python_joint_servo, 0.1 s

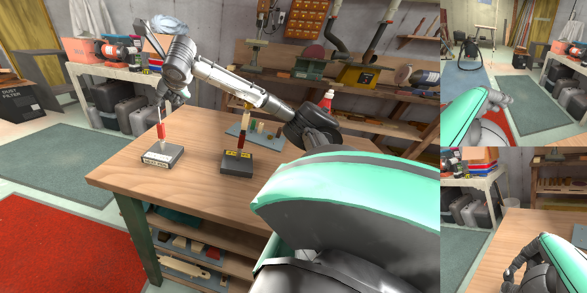R joints 82 74 -55 118 48 -90 118, 551 -355 1135, 60 23 -77, 35 -94 -1, 4, tips 16 33 124, 16 60 126, 6 44 67, -10 41 60, -21 40 54. L joints 86 47 -42 134 55 -91 108, 448 54 1235, 38 -65 -66, -91 -38 -15, 96, tips 15 12 123, 21 -106 124, 4 -106 125, -13 -107 122, -28 -104 102. Torso joints 249. Base. Head -52 30. Camera 109 -71 1320, 47 -68 -56, -78 -62 9
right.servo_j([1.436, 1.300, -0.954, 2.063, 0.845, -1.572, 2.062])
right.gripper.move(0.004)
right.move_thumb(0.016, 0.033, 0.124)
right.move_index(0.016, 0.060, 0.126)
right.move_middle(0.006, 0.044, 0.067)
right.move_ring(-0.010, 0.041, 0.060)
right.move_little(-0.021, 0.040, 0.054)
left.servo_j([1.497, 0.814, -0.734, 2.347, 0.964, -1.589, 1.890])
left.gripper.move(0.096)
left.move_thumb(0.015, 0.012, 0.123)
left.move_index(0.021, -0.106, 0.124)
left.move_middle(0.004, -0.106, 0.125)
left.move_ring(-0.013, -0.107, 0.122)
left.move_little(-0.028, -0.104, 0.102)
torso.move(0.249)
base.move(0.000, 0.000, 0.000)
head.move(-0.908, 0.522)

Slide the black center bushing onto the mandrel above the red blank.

right.servo_j([1.351, 1.337, -0.986, 2.103, 0.791, -1.496, 2.129])
right.gripper.move(0.000)
right.move_thumb(0.016, 0.039, 0.122)
right.move_index(0.017, 0.054, 0.124)
right.move_middle(0.006, 0.044, 0.066)
head.move(-0.907, 0.522)
